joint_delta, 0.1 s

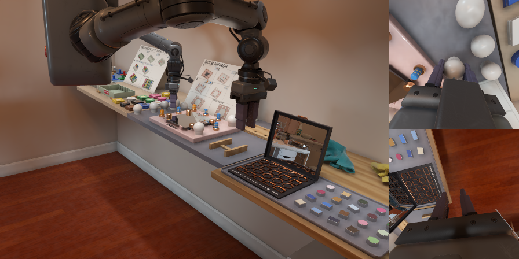R joints 128 62 -126 113 -82 15 28, 430 -370 242, 0 0 -100, -95 -32 0, 30. L joints 96 66 -123 81 -63 7 -95, 462 529 52, 0 0 -100, 35 94 0, 46. Torso joints 497. Base. Camera -5 -1192 543, 31 89 -33, 95 -31 5

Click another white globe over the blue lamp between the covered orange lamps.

R500500500499500500499500 L547496510536445501506490 B500500500
